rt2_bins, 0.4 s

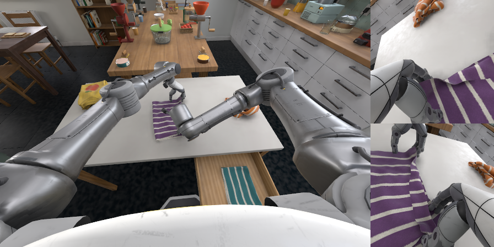R 534 -25 827, -4 24 -97, 75 -63 -19, 55, tips 13 16 134, 25 86 136, 6 88 136, -12 87 131. L 772 2 829, -4 24 -97, -18 95 24, 47, tips 13 -19 134, 25 -83 136, 6 -82 135, -11 -81 132. Base. Camera 131 -7 1415, 60 -5 -80, -9 -100 0

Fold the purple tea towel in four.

0 128 128 129 128 128 128 121 128 128 128 128 128 128 128 128 128 128 128 128 129 126 128 128 128 128 173 128 126 128 128 133 128 128 133 128 128 132 128 128 128 128
